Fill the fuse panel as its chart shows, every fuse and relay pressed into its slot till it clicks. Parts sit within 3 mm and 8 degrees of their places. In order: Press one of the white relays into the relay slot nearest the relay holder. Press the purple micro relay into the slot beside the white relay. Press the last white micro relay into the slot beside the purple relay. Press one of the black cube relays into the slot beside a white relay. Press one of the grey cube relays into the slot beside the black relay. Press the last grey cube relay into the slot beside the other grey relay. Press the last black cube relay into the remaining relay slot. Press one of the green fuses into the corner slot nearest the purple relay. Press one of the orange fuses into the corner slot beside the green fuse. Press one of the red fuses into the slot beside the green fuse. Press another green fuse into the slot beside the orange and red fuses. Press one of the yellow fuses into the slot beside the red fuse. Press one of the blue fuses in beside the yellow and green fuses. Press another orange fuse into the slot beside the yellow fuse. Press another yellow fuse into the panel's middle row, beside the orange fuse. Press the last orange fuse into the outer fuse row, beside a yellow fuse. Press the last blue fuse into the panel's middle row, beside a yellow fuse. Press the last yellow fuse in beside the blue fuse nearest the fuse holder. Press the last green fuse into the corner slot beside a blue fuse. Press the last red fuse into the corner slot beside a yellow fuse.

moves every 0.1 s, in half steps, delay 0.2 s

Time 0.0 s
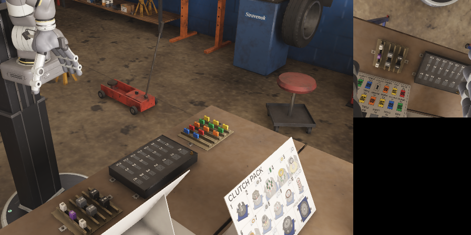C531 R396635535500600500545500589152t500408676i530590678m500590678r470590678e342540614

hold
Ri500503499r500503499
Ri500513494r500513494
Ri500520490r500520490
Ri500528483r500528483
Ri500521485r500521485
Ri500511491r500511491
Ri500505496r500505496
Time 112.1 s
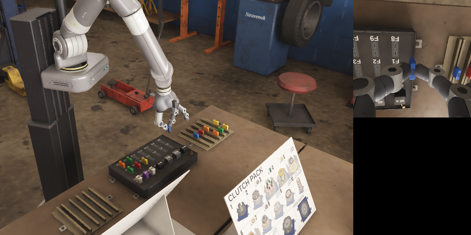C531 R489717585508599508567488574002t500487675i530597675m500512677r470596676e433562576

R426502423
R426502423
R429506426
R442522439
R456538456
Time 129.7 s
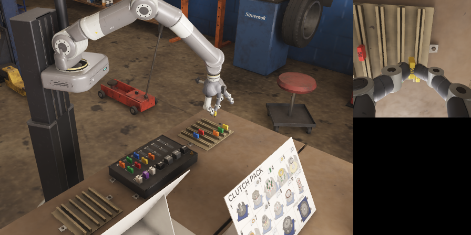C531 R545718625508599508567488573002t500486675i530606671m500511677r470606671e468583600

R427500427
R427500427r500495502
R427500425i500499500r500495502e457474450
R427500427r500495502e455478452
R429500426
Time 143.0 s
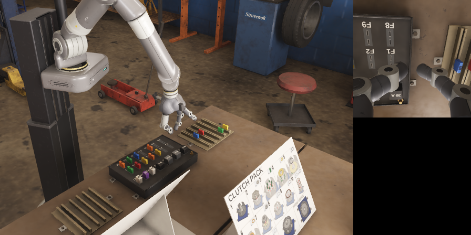C531 R504719590507599508567489574013t500481676i530623658m500517678r470614666e445568579

R583508554i500501499
R573522545r500509492
R556536535
R532540519
R511534505
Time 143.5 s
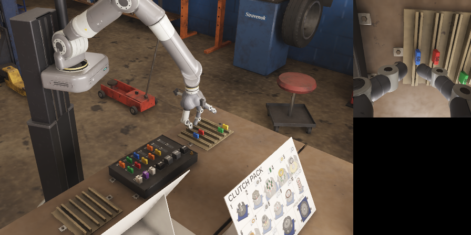C531 R525724603507599508567490574013t500481676i530624657m500517678r470625657e459578587

R500518500
hold
hold
hold
hold
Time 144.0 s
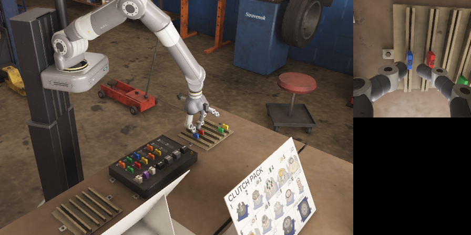C531 R526728604508599508567489574013t500481676i530624657m500517678r470625656e462581587

R498500498
hold
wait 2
R500514500
R500526498
R502530498
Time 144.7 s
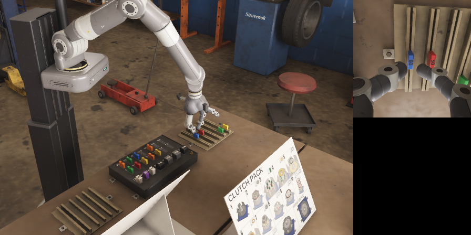C531 R526728604508599508567489574013t500481676i530624657m500517678r470625656e462582587

R502526500t500504500m500495500
R498520500t500505500
R498512500t500505500m500494500
Rt500502500m500499500
Rt500509496i500497503m500484493r500497503
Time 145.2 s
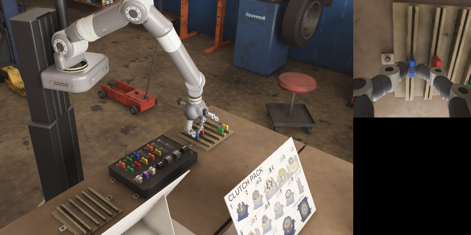C531 R526735604508599508567489574007t500484676i530624657m500514679r470625656e465586587

R500500500t500519491i500494505m500469483r500493506
R500496500t500526486i500493506m500459474r500493506
R500482500i500492506r500492506
R498462500t500526486i500492506r500492506
R495436494i500492506r500492506
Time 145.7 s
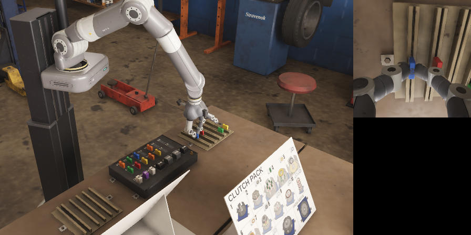C531 R526735604508599508567489574002t500486675i530618662m500511678r470619662e464585587

R487422487i500492505r500492505
R465434467i500492505r500492505
R445458447t500525487i500492505r500492505
R432480436i500492505r500492505
R427494431i500492504r500492504
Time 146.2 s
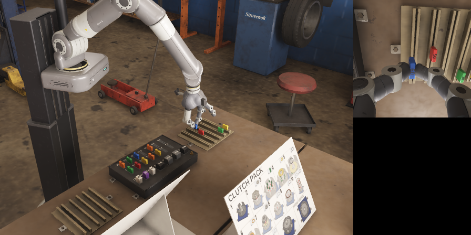C531 R521718598508599507567489574002t500486675i530606670m500511678r470607670e452572584

R427500433
R427502433i500496502
R427504433i500497501r500496501
R432506434
R445524449
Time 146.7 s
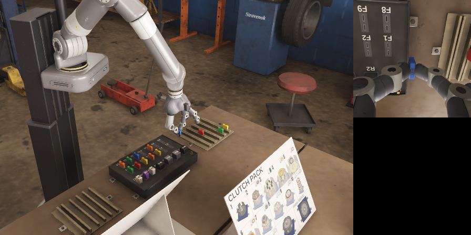C531 R500717580508599508567489574002t500486675i530597675m500511678r470597675e438566573

R461540466
R480540484
R495528494
R500514500
hold
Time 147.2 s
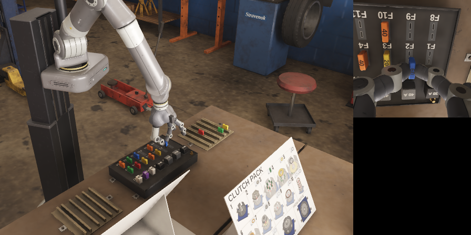C531 R489725570508599508567489574002t500486675i530595676m500511678r470594676e436570567

hold
hold
R500504500
R500508500
R500512500
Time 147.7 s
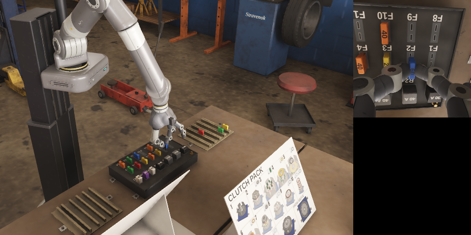C531 R489726570508599508567489574002t500486675i530595676m500511678r470594676e437571567

R500512500
hold
R500504500
hold
hold
R500512500
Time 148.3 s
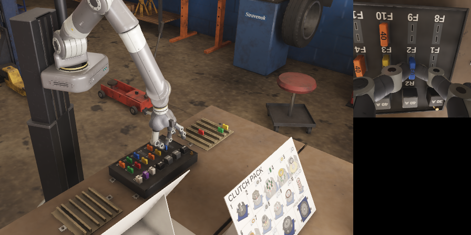C531 R489728570508599508567489574002t500486675i530595676m500511677r470594676e438572567

R500520500
R500522500
R498524500
R500522500
R500516500
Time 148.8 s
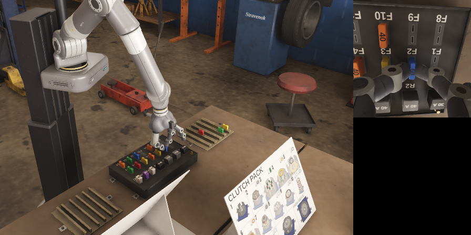C531 R489731570508599508567489574002t500487674i530595676m500512677r470594676e440574566

hold
hold
R500508500t500513494m500478490
R500500500t500499500m500499500
R500498500t500499500m500501500
Rt500498500m500502500
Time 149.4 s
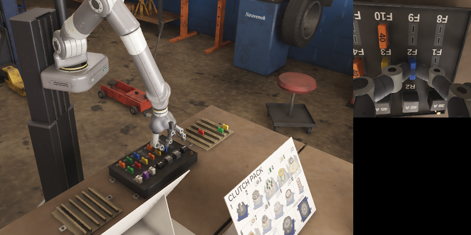C531 R489730570508599508567489574003t500486674i530595676m500513678r470594676e439574566

R500498500
R500492500t500499500i500502499m500501500r500502499
R500470502
R505448506
R533448525i500509496r500509496
R565462546t500498501i500518490m500501500r500515492
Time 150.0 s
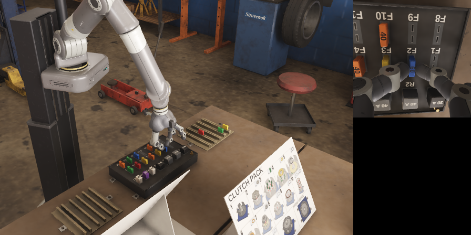C531 R490726570508599508567489574008t500484675i530596675m500515678r470595675e436569568

R584482558i500520488r500521488e541508530
R588494564t500497501i500516489m500501500r500519488e551520529
R586500564i500511491m500501500r500513490
R586500564i500507494r500506494
R586500564i500505496r500505496
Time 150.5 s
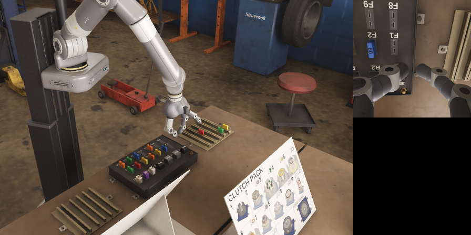C531 R509719584507599508567489573011t500482676i530618662m500516678r470620661e446571577

R588498564r500505496
R586500564
R586500564r500503497
R588500564
R586500562
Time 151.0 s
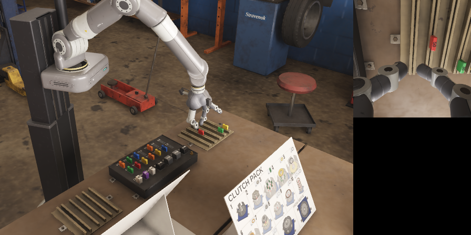C531 R533719602507599508567489574013t500481676i530625657m500517678r470623658e461581588

R586502562
R584506562
R575522553
R560536543
R534540525
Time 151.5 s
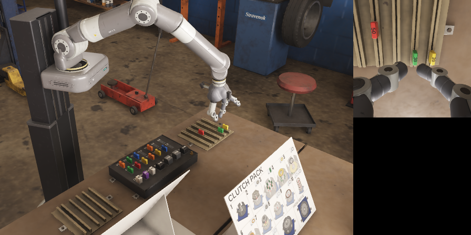C531 R557720619507599508567490574013t500481676i530625657m500517678r470624657e474596600

R513534509
R502520500
hold
hold
hold
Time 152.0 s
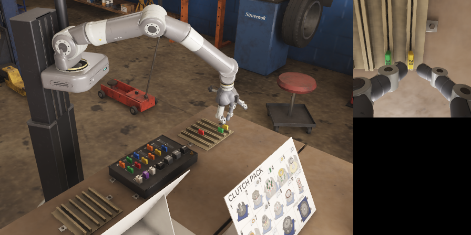C531 R564728624507599508567489574013t500481676i530625657m500517678r470624657e478604603

R502512500
R502524500
R502530500
R500528500t500504500m500496500
R498522500t500505500m500495500
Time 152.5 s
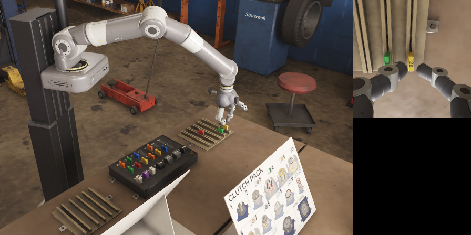C531 R564732624508599508567489574013t500481676i530625657m500517678r470624657e479607603

R500512500m500495500
Rt500502500m500495500
Rt500509496i500498501m500485493r500497502
Rt500519491i500495504m500471484r500493506
R500496500t500527485i500493506m500461475r500492506
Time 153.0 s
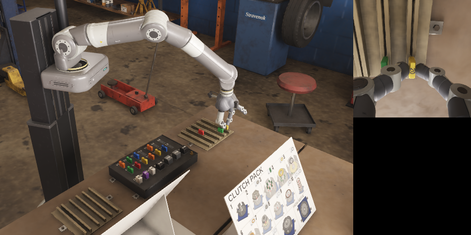C531 R564736624508599508567489574005t500484676i530624657m500513679r470624657e480609603

R500478500t500526486i500492506m500462476r500492506
R498456498t500526486i500492506r500492506
R487430493i500492506r500492505
R472416485t500525487i500492505r500492505
R445434469i500492505r500492505
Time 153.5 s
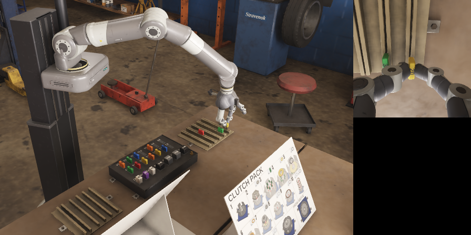C531 R564729623508599508567489574001t500487675i530614666m500511677r470613666e477602603

R419466455i500492505r500492505
R407488449i500492505r500492504e451438450
R405496449i500493504m500461476r500491504
R403500447
R403500449
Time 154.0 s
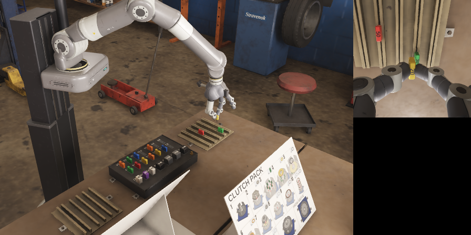C531 R544717613509599508567489574002t500486675i530602674m500511677r470600673e464582592

R405500449
R405500447i500498501r500499501
R405500447
R405500447
R405502447
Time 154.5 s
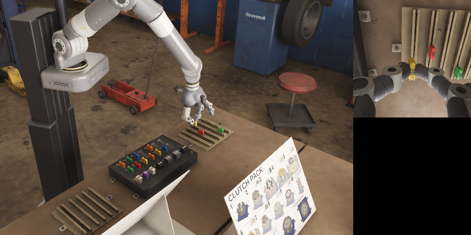C531 R518717598509599508567488574002t500486675i530598675m500511677r470595676e450570583

R403502447
R405500449
R407504451
R422522457
R443538467498500502500
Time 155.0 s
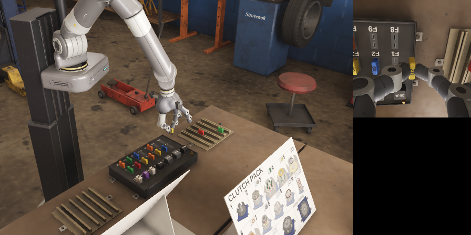C531 R491717584508599508567488574002t500486675i530597676m500511677r470595676e434562576

R468542483
R489532495
R498516500
hold
R500500500
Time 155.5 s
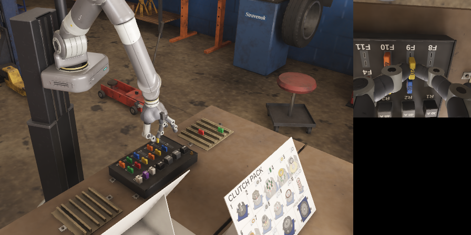C531 R480726578508599507567489574002t500486675i530597676m500511677r470595676e436566572

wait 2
R500500500
R500502500
R500506500
R500510500
R500512502
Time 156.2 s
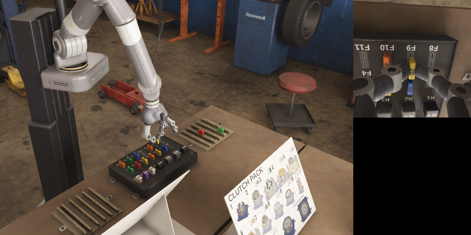C531 R480726578508599507567490574002t500486675i530597676m500511677r470595676e437567572

R500510500
hold
hold
R500512500
R500520500
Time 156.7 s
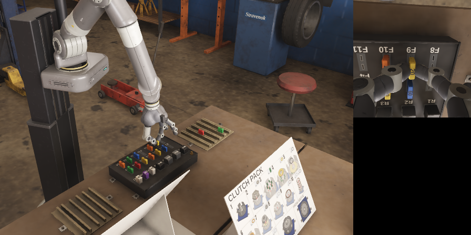C531 R480728578507599507567490574002t500486675i530597676m500511677r470595676e438568572

R500524500
R500524500
R500518500
hold
hold
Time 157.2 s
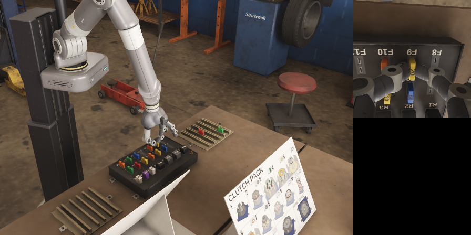C531 R480731578508599507567490574002t500487674i530597676m500512677r470595676e441569572

R502508500t500513494m500479490
R500500500t500499500m500499500
R500498500t500499500m500501500
Rt500498500m500502500
R502498500
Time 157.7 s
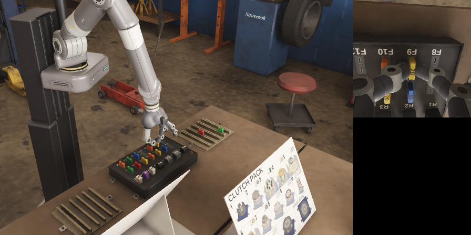C531 R480730578507599507567490574006t500485675i530597676m500514678r470595676e440569572

R502494500
R500472500
R504450504t500500499
R532448517i500503498m500501500r500504498
R561460532t500499500i500515491m500502500r500515492
R584478540t500498501i500517490r500520488
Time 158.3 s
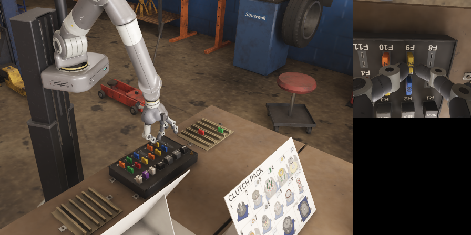C531 R482723579508599507567490574008t500484674i530597676m500515678r470595676e435564574

R593492543i500518488r500519488
R591500546502500500500t500498501i500514490r500515489
R593500545t500498501i500510492m500501500
R591500546i500506495r500506495
R591500548i500503497r500504497
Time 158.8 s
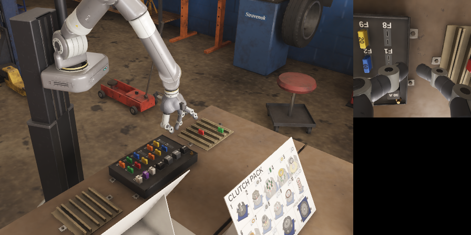C531 R505719590507599508567489574011t500482675i530620661m500516678r470620661e447569580

R593500545
R593500545
R593500545
R591500546
R591502546
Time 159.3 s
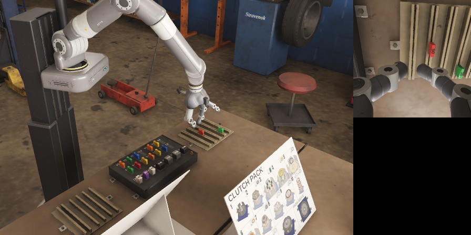C531 R531719603507599508567490574013t500481676i530624657m500517678r470625657e461579588

R589508544
R576524537
R559538529
R534538517
R513532507
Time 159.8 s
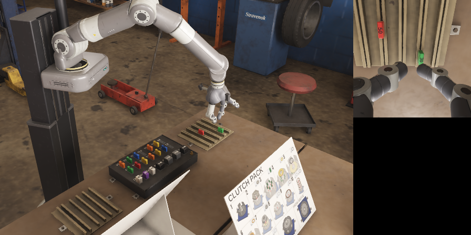C531 R554722615507599508567490574013t500481676i530624657m500517678r470625657e473595597

R502518500
hold
hold
hold
R500514500
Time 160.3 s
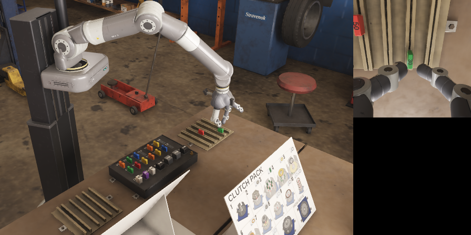C531 R557728616507599508567489574013t500481676i530624657m500517678r470625657e475599598

R500526498
R500530498
R500526500t500504500m500497500
R500520500m500496500
R500514500t500505500
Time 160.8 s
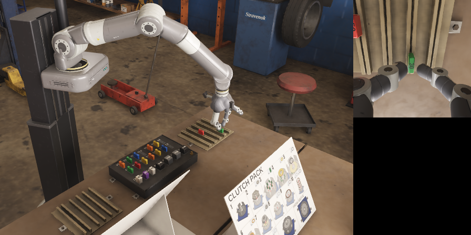C531 R557733616507599508567489574013t500481676i530624657m500517678r470625657e477603598

Rt500505500m500496500
Rt500504499m500494498r500499501
Rt500513494i500494505m500478490r500496503
R500496500t500522488i500493506m500465479r500493506
R500480500t500525486i500492506m500462476r500493506
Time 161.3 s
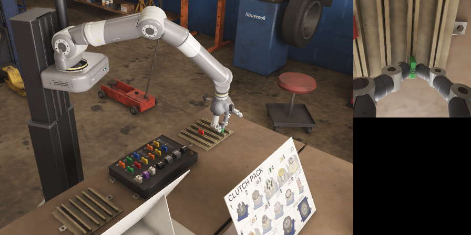C531 R557736616508599508567489574005t500486676i530624657m500514678r470624657e477604598

R498460500t500526486i500492506m500461476r500492506
R492436497t500525487i500492506r500492506
R483422490i500492505r500492506
R459434474i500492505r500492505e461438470
R436458458i500492505r500492505e454440458
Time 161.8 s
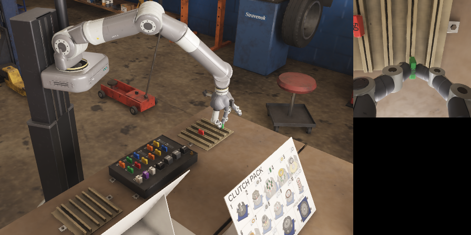C531 R556725616508599508567489574002t500487675i530612667m500512677r470613667e473594597

R421480447i500492505e452446460
R417494448i500492504r500494503e452452464
R417500448i500492504
R417500446
R414500444i500496502r500495502
